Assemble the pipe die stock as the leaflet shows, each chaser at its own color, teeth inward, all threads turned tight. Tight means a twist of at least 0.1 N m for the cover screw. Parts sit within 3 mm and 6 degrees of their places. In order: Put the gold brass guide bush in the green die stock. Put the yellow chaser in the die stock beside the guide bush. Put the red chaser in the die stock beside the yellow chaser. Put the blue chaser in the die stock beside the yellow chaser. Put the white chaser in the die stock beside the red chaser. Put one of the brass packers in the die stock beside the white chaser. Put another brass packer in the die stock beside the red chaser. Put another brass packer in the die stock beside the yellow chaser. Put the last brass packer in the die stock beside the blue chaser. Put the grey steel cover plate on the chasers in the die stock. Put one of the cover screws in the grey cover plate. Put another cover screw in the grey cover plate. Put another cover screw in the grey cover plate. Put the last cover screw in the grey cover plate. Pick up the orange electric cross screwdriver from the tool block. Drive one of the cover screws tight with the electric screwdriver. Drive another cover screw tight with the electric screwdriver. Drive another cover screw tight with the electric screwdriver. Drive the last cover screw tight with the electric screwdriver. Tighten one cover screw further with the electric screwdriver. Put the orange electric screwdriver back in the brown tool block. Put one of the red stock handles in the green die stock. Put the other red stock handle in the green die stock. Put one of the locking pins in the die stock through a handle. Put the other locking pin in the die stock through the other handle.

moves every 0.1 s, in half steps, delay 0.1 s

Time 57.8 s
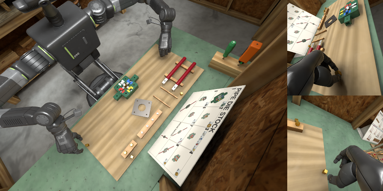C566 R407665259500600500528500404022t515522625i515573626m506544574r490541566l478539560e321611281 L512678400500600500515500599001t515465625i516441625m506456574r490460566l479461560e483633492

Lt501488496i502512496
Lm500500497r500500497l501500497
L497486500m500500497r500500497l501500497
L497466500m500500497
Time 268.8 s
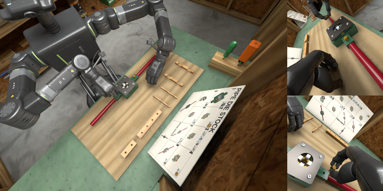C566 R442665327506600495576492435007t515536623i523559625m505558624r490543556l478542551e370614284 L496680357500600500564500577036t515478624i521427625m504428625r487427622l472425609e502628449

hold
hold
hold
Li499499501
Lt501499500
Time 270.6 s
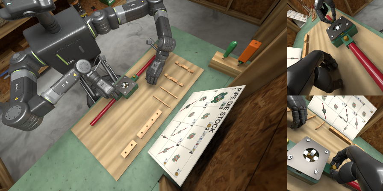C566 R442672327511599498576491435007t515536623i523559625m505558624r490543556l478542551e369619282 L495680357500600500564500577036t515479624i521427625m504428625r487427622l472425609e502628449

Ri499491497m501496499 Lm500499501
Lt500501501
hold
Li501497501
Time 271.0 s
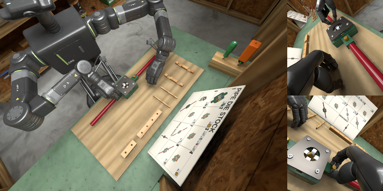C566 R442673327511599498576491435007t515536623i524559625m507559625r490543556l478542551e369620282 L495680357500600500564500577036t515479624i521427625m504428625r487427622l472425609e502628449

Rt501512496i498492497 Lt500503501i501496501m500498500r500499500l500499500
Rt500505499i499496499m500498500 Lt500509500i501490500m500492500r500493500l500494500
R499496502t500499500i500501500m500501500 L496504502t500517500i500483500m500486500r500488500l501491500
R497494500 L497502503t499519499i500481499m500489499
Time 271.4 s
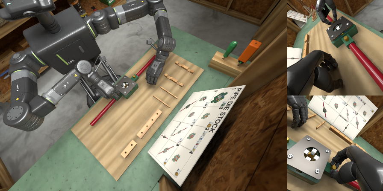C566 R442673328511599498576491435009t514535624i524559625m507559625r490543556l478542551e369620282 L495680356500600500564500577046t515482624i522422626m504421625r487421622l472420609e502628449

R498492499t500499500i500502500m500502500 L497498503t500518499i500485499m500492500
R498482499t500498500i500502500m500502500 L499484502t500511499i500491499m500496500l500498500
R497466500t500497500i500504500m500504500 L497464500t500498500i500501500m500499500l499497500
R502446488500514503500t501490500i500510500m500510500r500498504l501498502 L505436510t500483500i499509501m500504500
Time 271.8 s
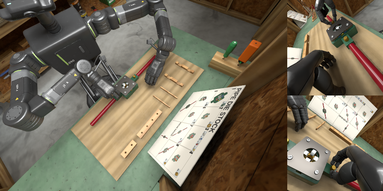C566 R442669327511599498576491435014t514533624i524563625m507562625r490543556l478542551e369618282 L496678357500600500564500577073t515498624i521407625m504414625r487415622l473415609e502627449

R505432473502534507500t501485500i500514500m500515500r500499504l501497503e517454514 L516414524t501474499i499514501m500507500
R511426459504548511500t501481500i500517500m500518500r500498507l501498506e526448522 L528406535t500499500i500503500m500500501
R513432454505550512500t500484500i500514500m500514500e523444525 L532412540t500505501i500502500m500499501r500501500l500501500
R512448455504544511500r500500504l500500503e516444524 L528428535t499511501i500498500m500497500r500500499l500499500
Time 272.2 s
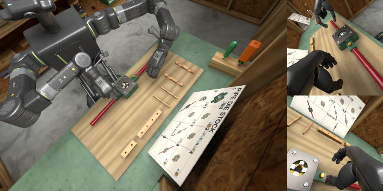C566 R444657321504600499557497418052t515514624i524581625m507581625r490540563l479539557e372609285 L500662362500600500564500577055t515486624i521416625m504417626r487415622l472414609e501626452

R508460462503534508500r500500502l500500502e507450519 L521444528l500499500
R503478479502520504500r500500502l500500502 L511468518t500502500r500499500
L503486508
Rr500500502
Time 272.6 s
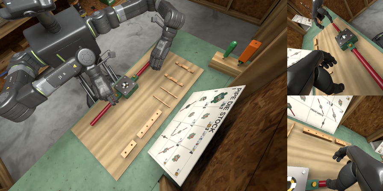C566 R445652316500600500542500409060t515509624i524584625m507584625r490540565l478539559e373603288 L504654367500600500564500577060t515490625i521416626m504416625r487415622l472413609e500624454

R497498500r500500501
hold
hold
hold
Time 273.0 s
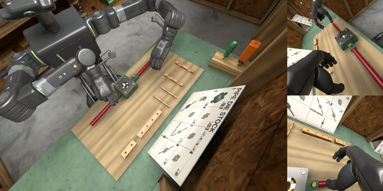C566 R445652316500600500543500410060t515509624i524584625m507584625r490540566l479539559e373603288 L504654366500600500564500577060t515490625i521416626m504416625r487415622l472413609e500624454

hold
hold
hold
hold
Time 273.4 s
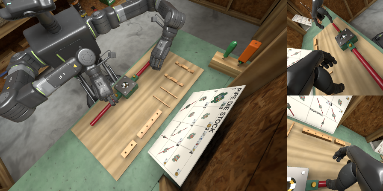C566 R445652316500600500543500410060t515509624i524584625m507584625r490540566l479539559e373603288 L504655366500600500564500577060t515490625i521416626m504416625r487415622l472413609e500624454

done
